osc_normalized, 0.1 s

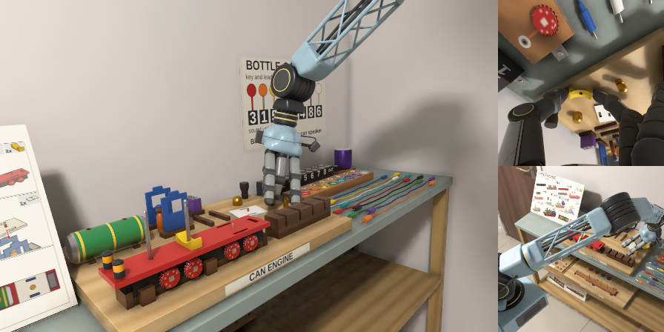R 871 -119 50, 11 22 -97, -88 48 1, 46, tips 0 -37 177, 30 125 157, 0 32 178, -30 124 157. Camera 229 402 280, 80 -57 -19, -59 -81 -6

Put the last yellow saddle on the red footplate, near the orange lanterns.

[0.000, 0.000, 0.000, 0.000, 0.000, 0.000, 0.64, 0.000, 0.012, -0.003, 0.000, 0.000, 0.000, 0.000, 0.000, 0.000, 0.000, 0.000, 0.000]
